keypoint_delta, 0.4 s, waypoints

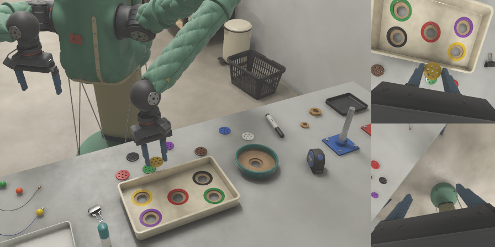R -469 625 1004, 0 100 0, -98 0 19, 110. L -94 764 815, 11 97 -22, -91 1 -40, 44. Camera 852, 0 61 79, 100 1 0

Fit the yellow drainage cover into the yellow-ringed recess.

R500499501 L464507422503499501494500496
